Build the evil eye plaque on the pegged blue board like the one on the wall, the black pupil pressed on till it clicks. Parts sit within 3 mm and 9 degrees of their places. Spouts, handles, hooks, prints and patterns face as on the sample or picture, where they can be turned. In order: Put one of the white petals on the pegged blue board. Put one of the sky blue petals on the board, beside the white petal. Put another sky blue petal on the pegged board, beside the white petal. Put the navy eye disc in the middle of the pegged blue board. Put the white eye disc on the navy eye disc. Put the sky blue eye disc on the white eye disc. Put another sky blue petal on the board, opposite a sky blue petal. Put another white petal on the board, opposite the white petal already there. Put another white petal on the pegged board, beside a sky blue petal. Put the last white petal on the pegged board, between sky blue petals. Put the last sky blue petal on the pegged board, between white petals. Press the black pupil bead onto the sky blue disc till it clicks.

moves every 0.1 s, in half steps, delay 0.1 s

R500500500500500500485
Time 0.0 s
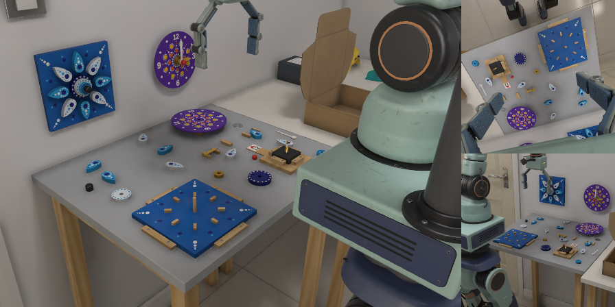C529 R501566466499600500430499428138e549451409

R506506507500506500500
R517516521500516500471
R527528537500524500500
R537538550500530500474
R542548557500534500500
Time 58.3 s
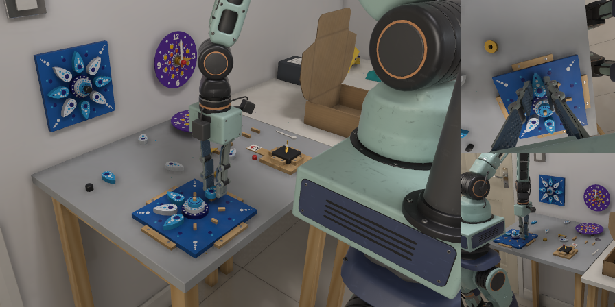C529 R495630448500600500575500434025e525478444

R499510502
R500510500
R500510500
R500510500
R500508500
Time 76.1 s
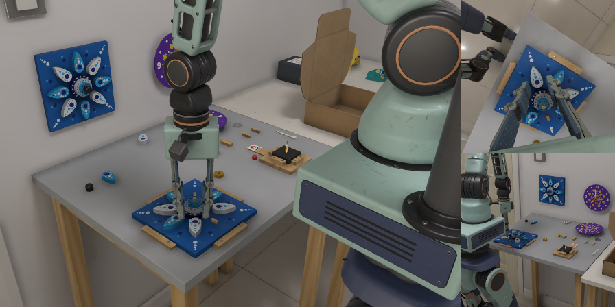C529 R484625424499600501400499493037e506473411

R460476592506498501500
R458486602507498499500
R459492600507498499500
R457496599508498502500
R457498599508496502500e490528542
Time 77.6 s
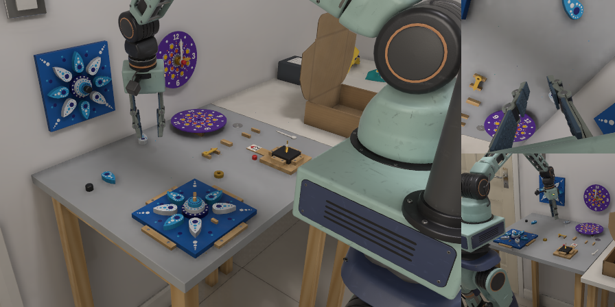C529 R449622504497598518401500486040e500500439

R463520584510498502500
R468522569510498502500
R478522543507498503500
R490522522505498502500
R497512507
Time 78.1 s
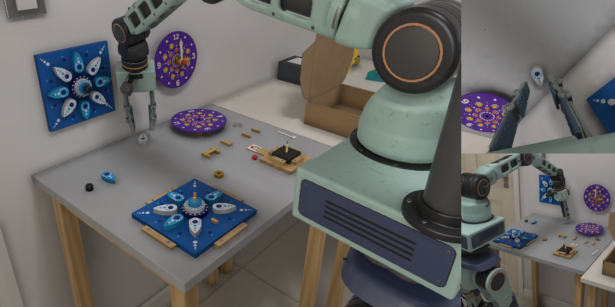C529 R441628523496597524401500484040e498522448

hold
hold
hold
R498512499
R498524499
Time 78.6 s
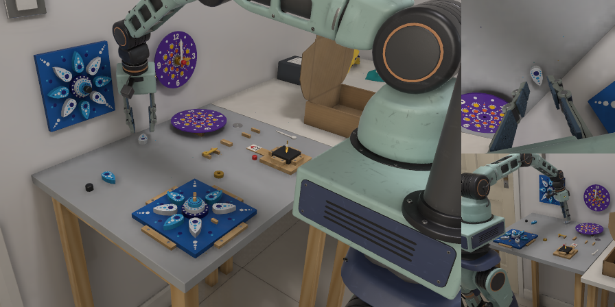C529 R441629523495597525401500484040e498523448

R501530498
R501526498
R500520500
R500512500
hold
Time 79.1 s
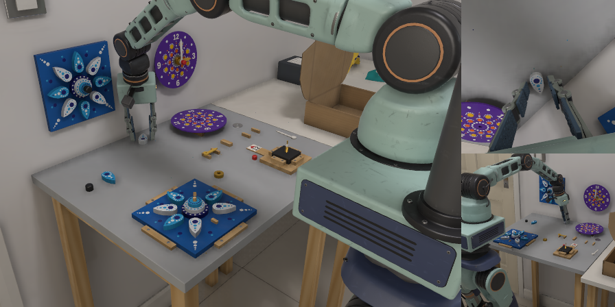C529 R441636523496597525401500484040e497528448

hold
R500500500500500500477
hold
hold
hold
hold
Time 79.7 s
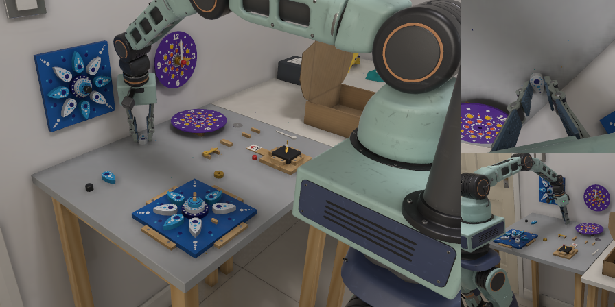C529 R441636523495597525401500484025e497529448

hold
R500496500
R501480498
R504464491
R517460468500502500500
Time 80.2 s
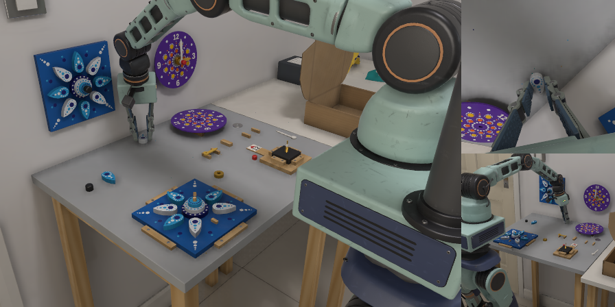C529 R441634523495597525401500484025e497527448

R532464444
R542470427498502499500
R548476419498504499500
R550486415
R552490416499502497500
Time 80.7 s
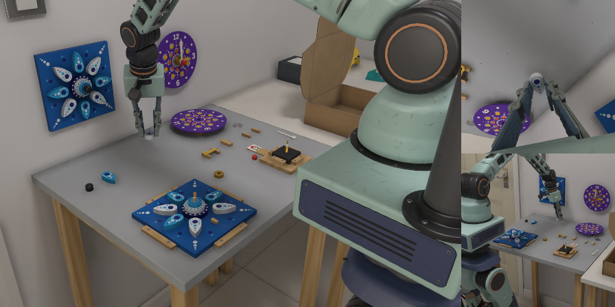C529 R450625507495596526401498486025e498502438

R552494416499504497500
R551496413
R551498413499504497500
R550498415
R550500415498504499500
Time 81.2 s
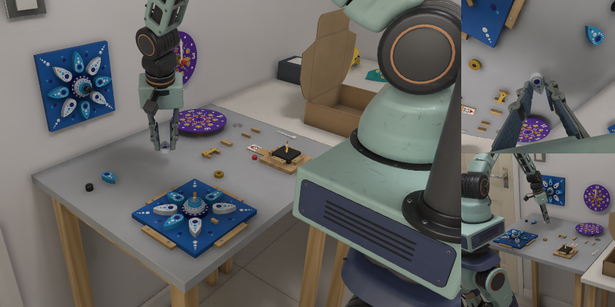C529 R464623484496596526401499488025e499486424

R551504413
R550506415499502497500
R547508416499502497500
R544512423498504499500
R538518436498504499500
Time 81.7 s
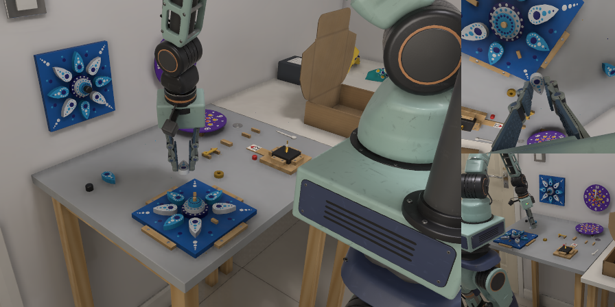C529 R477624461497596526400499490025e500478410

R523520460
R511520481498502499500
R506514492
hold
hold
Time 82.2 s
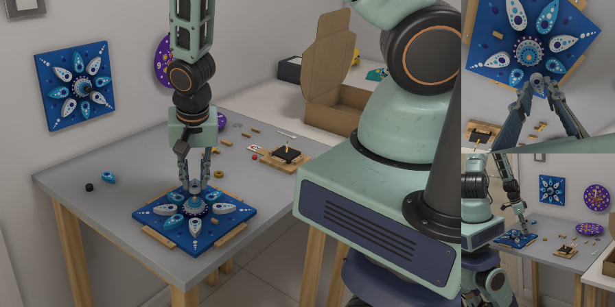C529 R483629451498597525400500493025e498479406

hold
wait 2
R497504501
R497510501
R500512500
R501512498
